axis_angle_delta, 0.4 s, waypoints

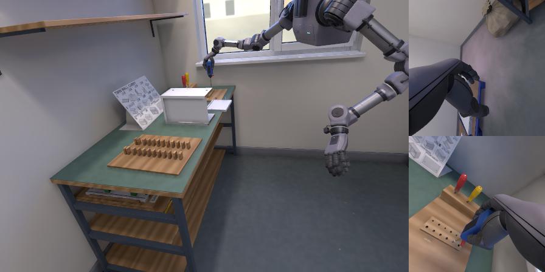R 531 -718 1027, 1 -1 -100, 95 -31 1, 36, tips 16 21 124, 23 72 125, 5 72 126, -13 71 122, -32 67 110. L 108 502 816, -31 47 -83, -88 -48 6, 65, tips 15 -6 124, 24 -87 125, 5 -87 125, -14 -86 122, -36 -87 109. Base. Camera 640 1208 1417, 0 -88 -47, -99 6 -11

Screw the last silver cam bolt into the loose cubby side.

right position: 0.1 0.0 -0.2; rotation: -0.95 -0.30 0.03 0.1; gripper: 2.1; thumb: 0.4 4.0 -1.5; index: -0.2 -2.2 -0.6; middle: 0.0 -1.2 -0.4; ring: 0.1 -0.7 -0.2; little: 0.0 0.0 0.0
left position: 0.0 0.0 0.0; gripper: 6.5; thumb: 0.0 0.0 0.0; index: 0.0 0.0 0.0; middle: 0.0 0.0 0.0; ring: 0.0 0.0 0.0; little: -0.1 0.0 -0.1
